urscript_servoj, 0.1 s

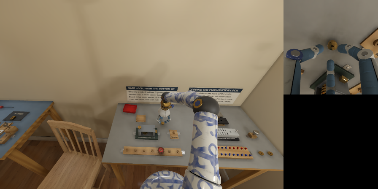R joints 21 61 37 79 -41 53 -162, 614 6 45, 0 0 -100, -99 -14 0, 35, tips 0 -26 147, 22 12 146, -23 12 146. Torso joints 571. Base. Camera 25 154 806, 77 3 -64, 4 -100 0
servoj([0.3713, 1.0673, 0.6386, 1.3819, -0.7110, 0.9285, -2.8300])
rq_move(192)
set_thumb([0.000, -0.026, 0.147])
set_index([0.022, 0.012, 0.146])
set_middle([-0.023, 0.012, 0.146])
set_torso([0.571])
set_base([0.000, 0.000, 0.0000])

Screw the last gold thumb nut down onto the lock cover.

servoj([0.3732, 1.0732, 0.6356, 1.3803, -0.7133, 0.9233, -2.8312])
set_base([0.000, 0.000, -0.0003])
